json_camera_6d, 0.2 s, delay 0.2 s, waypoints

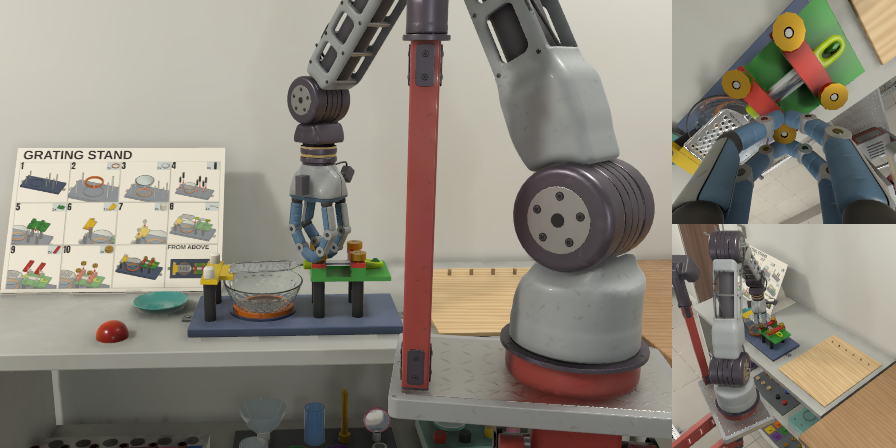R -29 47 1192, -1 98 22, 81 13 -57, 0, tips 19 -6 146, 18 7 146, -18 5 145, -18 -2 145. Base. Camera 1281, 0 -97 -22
{"arm": {"position": [-0.029, 0.047, 1.192], "rotation": [0.582, -0.175, 0.794, 0.813, 0.133, -0.567], "gripper": 0.000, "thumb": [0.019, -0.006, 0.146], "index": [0.018, 0.007, 0.146], "middle": [-0.018, 0.005, 0.145], "ring": [-0.018, -0.002, 0.145]}, "base": [0.000, 0.000, 0.000]}

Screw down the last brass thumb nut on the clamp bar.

{"arm": {"position": [-0.028, 0.046, 1.193], "rotation": [-0.211, -0.216, 0.953, 0.978, -0.042, 0.207], "gripper": 0.018, "thumb": [0.019, -0.016, 0.147], "index": [0.018, 0.018, 0.147], "middle": [-0.018, 0.018, 0.147], "ring": [-0.018, -0.019, 0.147]}, "base": [0.000, 0.000, 0.000]}
